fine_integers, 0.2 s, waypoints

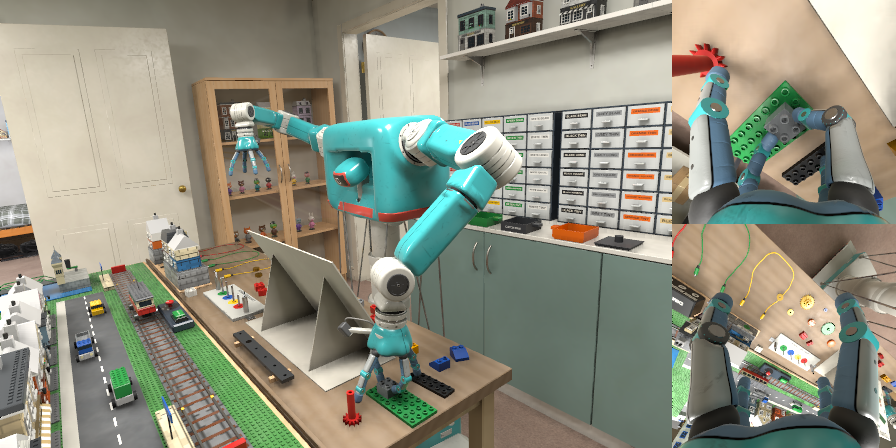R 332 -397 1153, 0 1 -100, 0 100 1, 126, tips 0 -73 123, 72 0 123, 0 72 123, -72 0 123. L 365 541 786, 8 -2 -100, 14 -99 3, 25, tips 0 21 121, 75 0 122, 0 -18 120, -77 0 121. Base. Camera 750 1146 1269, -43 -88 -22, -89 46 -8
33216,-39726,115285,-44,31403,152,12610,0,-7259,12320,7244,0,12325,0,7239,12327,-7242,0,12326,36498,54073,78591,31091,2184,1252,2514,0,2079,12135,7538,0,12230,0,-1775,11991,-7736,0,12143,0,0,0

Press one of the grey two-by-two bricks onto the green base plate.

33255,-39672,115279,-44,31417,142,12610,0,-7253,12323,7235,0,12329,0,7235,12329,-7235,0,12329,36538,54397,78368,31098,2190,1239,993,0,115,11029,7528,0,12237,0,851,10387,-7703,0,12159,-8,4,-7
